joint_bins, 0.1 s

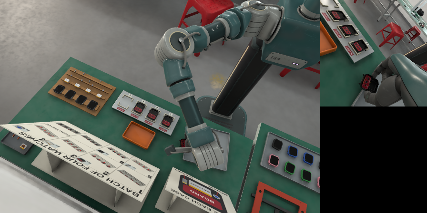R joints 97 43 -115 85 -68 105 23, 475 -249 43, 0 0 -100, -96 -27 0, 20, tips 15 22 124, 15 70 125, 6 44 64, -10 41 57, -22 41 52. Torso joints 623. Base. Camera 793 -331 827, -48 -6 -87, -29 95 9

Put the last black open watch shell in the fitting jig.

134 138 121 138 117 129 112 14 128 128 128 128 128 128 128 128 128 128 128 128 128 128 128 128 128 128 128
